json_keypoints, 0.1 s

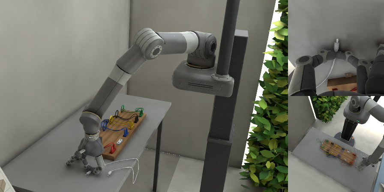R 444 428 6, 0 0 -100, 96 -27 0, 0, tips 0 -11 158, 30 119 162, 0 7 160, -30 119 162. Base. Camera -93 1482 851, 26 -89 -37, -95 -30 6
{"arm": {"points": [443.6, 428.2, 126.1, 433.9, 431.0, 6.1, 453.2, 425.6, 6.1], "thumb": [0.0, -11.1, 157.9], "index": [30.3, 119.2, 161.8], "middle": [0.0, 7.3, 160.1], "ring": [-30.3, 119.0, 162.1]}, "base": [0.0, 0.0, 0.000]}

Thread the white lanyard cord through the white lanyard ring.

{"arm": {"points": [443.7, 428.5, 145.8, 433.8, 431.2, 25.9, 453.4, 425.7, 25.8], "thumb": [0.0, 10.9, 141.9], "index": [30.3, 111.1, 167.8], "middle": [0.0, -26.7, 132.1], "ring": [-30.3, 111.0, 168.1]}}
